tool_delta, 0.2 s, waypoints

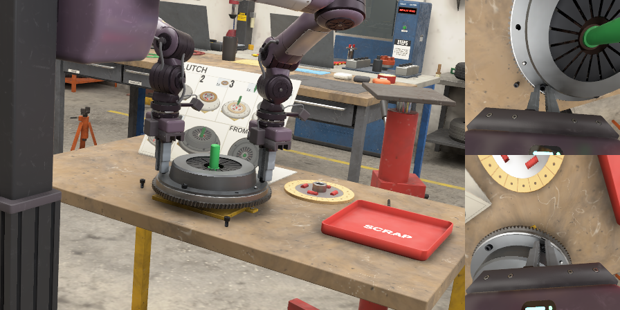R 114 423 1518, 0 100 0, 54 0 -84, 10. L -128 424 1516, 0 100 0, 54 0 -84, 10. Base. Camera 1296, 2 24 97, 100 -9 0

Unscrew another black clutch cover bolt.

R499500501500500483510 L499501501500499483515 B500500500
